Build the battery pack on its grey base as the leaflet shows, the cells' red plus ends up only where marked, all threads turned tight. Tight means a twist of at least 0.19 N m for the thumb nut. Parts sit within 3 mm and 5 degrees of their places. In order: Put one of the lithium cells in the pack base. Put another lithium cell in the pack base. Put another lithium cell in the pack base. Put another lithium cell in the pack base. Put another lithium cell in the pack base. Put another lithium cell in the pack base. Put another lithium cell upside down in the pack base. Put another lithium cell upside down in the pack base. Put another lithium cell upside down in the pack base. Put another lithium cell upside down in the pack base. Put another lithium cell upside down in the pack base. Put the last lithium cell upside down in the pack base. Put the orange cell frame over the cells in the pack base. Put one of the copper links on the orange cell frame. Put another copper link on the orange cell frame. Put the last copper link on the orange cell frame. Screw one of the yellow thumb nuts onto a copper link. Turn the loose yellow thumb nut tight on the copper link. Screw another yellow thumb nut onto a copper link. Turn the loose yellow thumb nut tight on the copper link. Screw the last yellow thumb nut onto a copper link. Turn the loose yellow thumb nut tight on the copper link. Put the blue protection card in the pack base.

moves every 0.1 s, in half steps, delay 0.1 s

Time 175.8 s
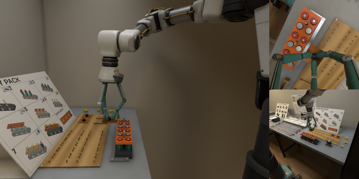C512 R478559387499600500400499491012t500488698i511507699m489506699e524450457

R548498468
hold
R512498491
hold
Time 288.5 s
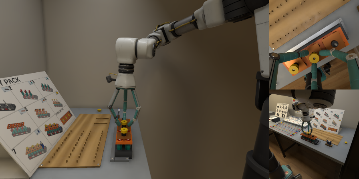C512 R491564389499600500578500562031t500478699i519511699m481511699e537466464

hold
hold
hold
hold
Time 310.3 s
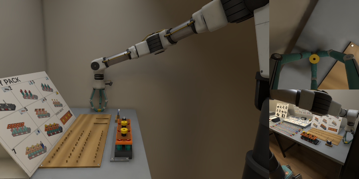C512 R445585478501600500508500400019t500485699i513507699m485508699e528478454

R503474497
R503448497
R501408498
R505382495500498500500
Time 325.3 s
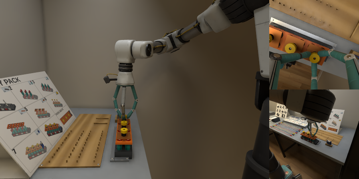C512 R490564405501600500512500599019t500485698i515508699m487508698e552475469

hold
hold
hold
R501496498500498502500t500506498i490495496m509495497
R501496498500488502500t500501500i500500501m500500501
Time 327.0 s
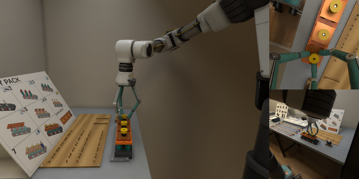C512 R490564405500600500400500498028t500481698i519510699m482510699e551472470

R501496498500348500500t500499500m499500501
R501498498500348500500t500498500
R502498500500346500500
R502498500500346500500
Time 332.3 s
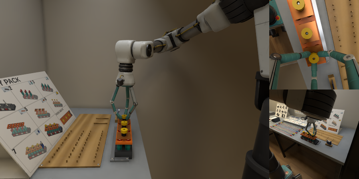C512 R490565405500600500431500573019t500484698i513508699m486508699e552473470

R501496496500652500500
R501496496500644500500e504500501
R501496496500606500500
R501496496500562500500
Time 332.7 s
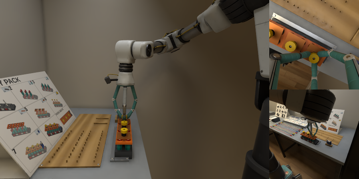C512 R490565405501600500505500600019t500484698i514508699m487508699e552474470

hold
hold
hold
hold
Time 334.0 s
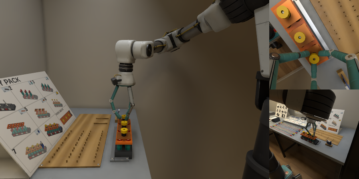C512 R490565405500600500439500579026t500481698i517510699m482510699e552473470

R501498498500346500500t500499501i502501501m499501500
R502496500500346500500t500498501
R503498497500346500500i502501500
R504498499500348500500t500498500m499500500
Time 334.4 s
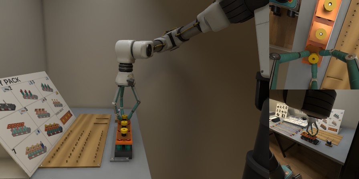C512 R490565405500600500402500518028t500480699i518511700m482511699e551472470

R503498497500348500500m499500500
R501498498500348500500t500499500
R501496498500346500500
R501498498500346500500e501488504
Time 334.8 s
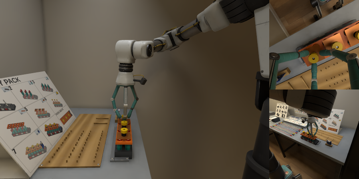C512 R490565405500600500420500440031t500478699i519511699m481511699e551471470

R502498500500346500500
R502498500500348500500
R502498500500348500500
R503498497500348500500
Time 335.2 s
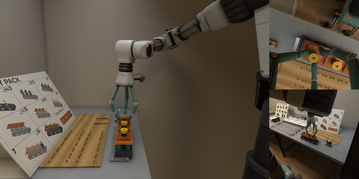C512 R490565405500600500501500400031t500478699i519511699m481511699e550470470

R501496498500348500500
R503496497500346500500e499486502
R503498497500346500500
R501498498498346500500
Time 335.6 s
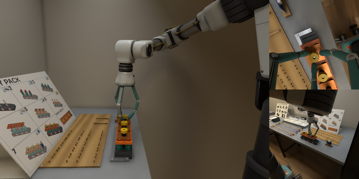C512 R490565405501600500574500433031t500478699i519511699m481511699e550469470

R501498498498348500500
R502496500498348500500
R504498499500348500500
R504498499500346502500
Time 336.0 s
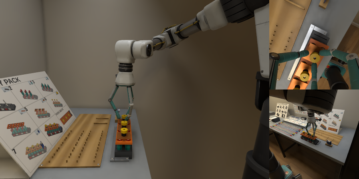C512 R490565405501600499600499509031t500478699i519511699m481511699e549468470

R501498498500354502500
R501496498500392502500
R501496498500438500500
hold
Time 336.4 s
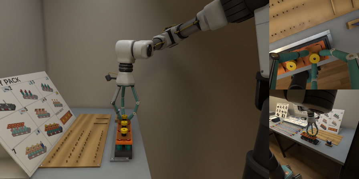C512 R490565405500600500568500573031t500478699i519511699m481511699e549467470

hold
hold
hold
R501498498500502500500t500504500i497498500m504497500
R501498498500504500500
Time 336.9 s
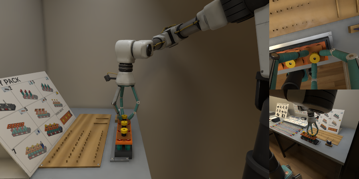C512 R490565405501600500564500577031t500478699i519511699m481511699e549467470

R501498498500506500500t500504500i497498500m504497500
R504498499500514500500t500503500i497498500m503498500e503490503
R504498499500550500500t500502499i495497498m506497498
R502498500500594500500t500508497i488493496m513493495
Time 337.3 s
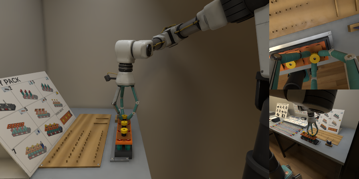C512 R490565405501600500567500574022t500483699i516509699m485509700e549467470

R501498498500628500500t500514495i481490493m519489492
R501498498502644500500t500514495i479492492m519488492
R501496498502650500500m518487492
R503496497502652500500t500512496
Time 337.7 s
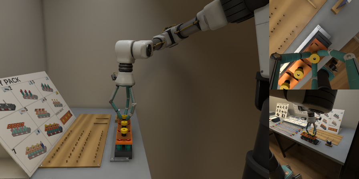C512 R490565405501600500598499518019t500485698i516506699m487509699e549467470

R503496497502652500500i480494493
R503496495500652500500
R503496495500654500500e504500501
R503496495500654500500
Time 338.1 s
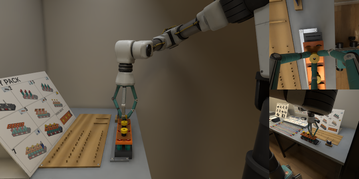C512 R490565405501600500580499440019t500485698i515507699m486508699e550469470

R503496495502654500500
R503496495502652500500
R501496496502652500500i479495493m518487492
R501496496500652500500
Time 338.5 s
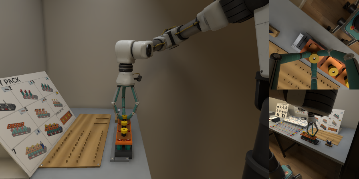C512 R490565405501600500509500400019t500484698i515507699m486508699e550469470

R501496496500652500500
R501496496500654500500e504500501
R501496496502654500500
R501496496502654500500t500513496i482494493m520489492
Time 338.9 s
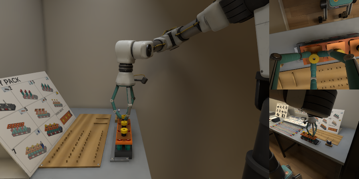C512 R490565405501600500441500419019t500484698i514508698m485507699e551471470

R501496496502652500500
R501496498500652500500
R501496498500652502500
R501496498500652500500e507500502
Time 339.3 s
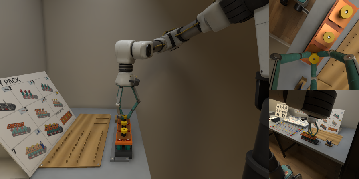C512 R490565405501600500400501499019t500484698i513508698m485507699e551472470

R501496498502654500500
R501496498500654500500
R503498497500654500500
R503498497500652500500
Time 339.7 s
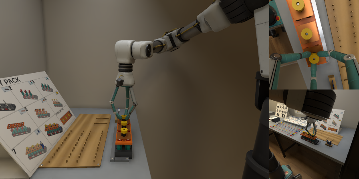C512 R490565405501600500432501573019t500485698i513508698m485507699e551473470

R503496497502652500500i482492493m521489492
R503496497502644500500e505500503
R503496497502608500500
hold
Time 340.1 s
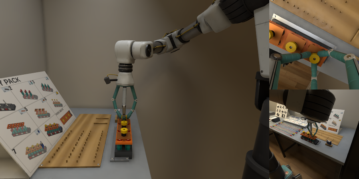C512 R490565405501600500496500600019t500485698i514508699m486508699e552475469

hold
hold
hold
Ri480493492m520487491
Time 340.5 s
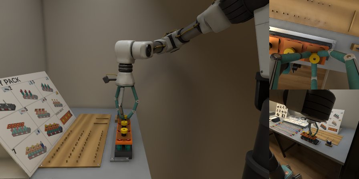C512 R490565405501600500523500597019t500485698i514508699m486508699e552474470

Rt500506498i490497497m510493496
R503496497500498500500t500499500i500499500m500500501
R501496498500470500500i501500500m499501500
R502498500498424500500t500499500i501501500m499501500
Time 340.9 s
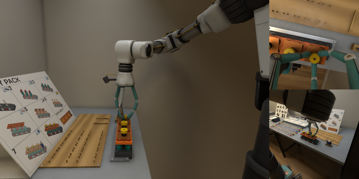C512 R490565405501600500523500597022t500484698i516508699m485509700e552474470

R502498500498382500500t500498500i501501500m499501500
R502498500498356500500t500498500i502501500m499501500
R504498499500344502500
R501498498500340502500m499501499
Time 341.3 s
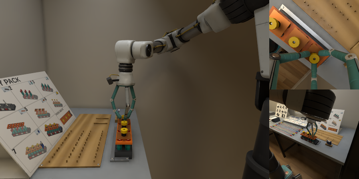C512 R490565405501600499464501593026t500482698i518509699m483510700e552474470

R501498498500340502500t500499501e499486502
R501496498500340500500t500498501i501501500m498501500
R502498500500340500500t500497501
R501498498500340500500
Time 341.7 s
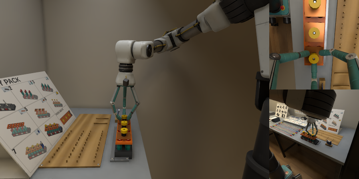C512 R490565405500600500405500532029t500480699i519510699m481511699e551472470

R503498497500340500500
R503498497500340500500t500499500
R503496497500338500500
R502496500500338500500e501486504
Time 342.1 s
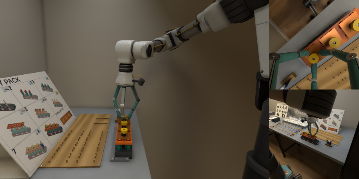C512 R490565405500600500409500458031t500478699i519511699m481511699e551472470

R502496500500338500500
R502498500500340500500
R501498498500340500500
R503498497500340500500
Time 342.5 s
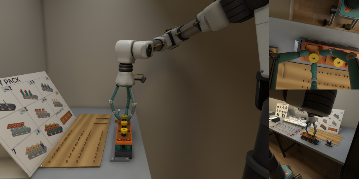C512 R490565405500600500484500401031t500478699i519511699m481511699e550470470

R501498498500340500500
R501496498500340500500e499486502
R501498498500340500500
R503498497498340500500
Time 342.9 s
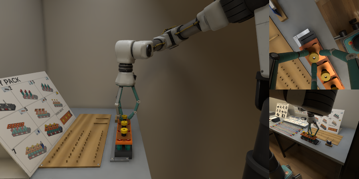C512 R490565405501600500565500424031t500478699i519511699m481511699e550469470

R501498498498338500500
R502498500498338500500
R502496500500338502500
R502498500500340502500
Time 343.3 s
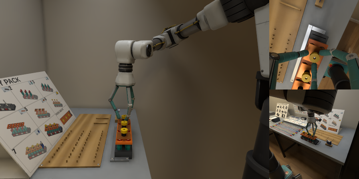C512 R490565405501600499600499490031t500478699i519511699m481511699e549468470

R503498497500366502500
R503498497500412500500
hold
hold
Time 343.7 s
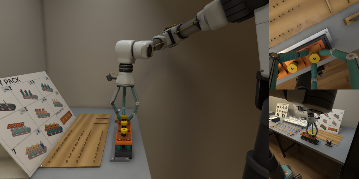C512 R490565405500600500577500564031t500478699i519511699m481511699e549467470

hold
hold
R501496498500502500500t500502500i498499500m502499500
R501496498500504500500t500505500i496498500m504498500
R501496498500506500500
